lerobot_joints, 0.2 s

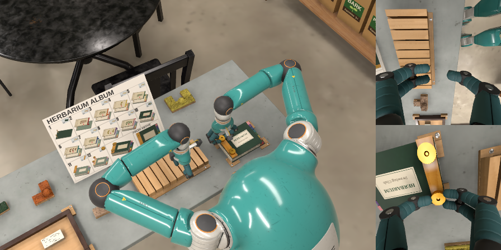R joints 86 68 -62 132 -96 91 -166, 377 -171 45, 0 -1 -100, 36 93 -1, 18, tips 0 -20 129, 12 16 130, -12 15 130. L joints 110 55 -64 129 -77 94 -96, 346 74 154, -1 0 -100, -97 26 1, 30, tips 0 24 130, 12 -23 130, -12 -23 131. Torso joints 410. Base. Camera -264 577 1620, 42 -37 -83, -69 -72 -3
{"right_j1.pos": 86.3, "right_j2.pos": 67.8, "right_j3.pos": -62.2, "right_j4.pos": 131.6, "right_j5.pos": -95.9, "right_j6.pos": 90.8, "right_j7.pos": -165.9, "right_grip.pos": 14, "right_thumb_x.pos": 0.0, "right_thumb_y.pos": -19.9, "right_thumb_z.pos": 129.4, "right_index_x.pos": 11.5, "right_index_y.pos": 16.1, "right_index_z.pos": 130.3, "right_middle_x.pos": -11.5, "right_middle_y.pos": 14.7, "right_middle_z.pos": 130.4, "left_j1.pos": 110.5, "left_j2.pos": 54.9, "left_j3.pos": -64.1, "left_j4.pos": 128.8, "left_j5.pos": -77.2, "left_j6.pos": 94.1, "left_j7.pos": -95.6, "left_grip.pos": 23, "left_thumb_x.pos": 0.0, "left_thumb_y.pos": 23.9, "left_thumb_z.pos": 129.8, "left_index_x.pos": 11.5, "left_index_y.pos": -22.6, "left_index_z.pos": 130.1, "left_middle_x.pos": -11.5, "left_middle_y.pos": -22.8, "left_middle_z.pos": 130.7, "t1.pos": 410.1, "forward.pos": 0.0, "left.pos": 0.0, "turn_left.pos": 0.0}

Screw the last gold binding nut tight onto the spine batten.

{"right_j1.pos": 86.1, "right_j2.pos": 67.9, "right_j3.pos": -62.1, "right_j4.pos": 131.7, "right_j5.pos": -95.9, "right_j6.pos": 90.8, "right_j7.pos": -164.0, "right_grip.pos": 2, "right_thumb_x.pos": 0.0, "right_thumb_y.pos": -13.2, "right_thumb_z.pos": 126.7, "right_index_x.pos": 11.5, "right_index_y.pos": 12.4, "right_index_z.pos": 128.8, "right_middle_x.pos": -11.5, "right_middle_y.pos": 12.7, "right_middle_z.pos": 128.4, "left_j1.pos": 110.5, "left_j2.pos": 54.9, "left_j3.pos": -64.0, "left_j4.pos": 128.8, "left_j5.pos": -77.2, "left_j6.pos": 94.1, "left_j7.pos": -95.6, "left_grip.pos": 24, "left_thumb_x.pos": 0.0, "left_thumb_y.pos": 23.9, "left_thumb_z.pos": 129.8, "left_index_x.pos": 11.5, "left_index_y.pos": -22.7, "left_index_z.pos": 130.0, "left_middle_x.pos": -11.5, "left_middle_y.pos": -22.9, "left_middle_z.pos": 130.6, "t1.pos": 410.1, "forward.pos": -0.1, "left.pos": 0.0, "turn_left.pos": 0.0}
